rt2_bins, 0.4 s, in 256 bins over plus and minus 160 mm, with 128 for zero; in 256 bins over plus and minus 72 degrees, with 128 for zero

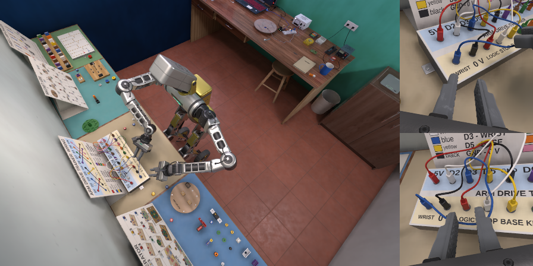R 503 89 112, 74 21 -64, 24 -97 -3, 24. L 487 228 102, 56 -56 -61, -70 -72 1, 24. Base. Camera 529 603 1245, -35 -31 -88, -76 65 8

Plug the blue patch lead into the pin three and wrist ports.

0 120 81 165 155 108 137 200 104 126 116 97 97 148 200 128 128 128
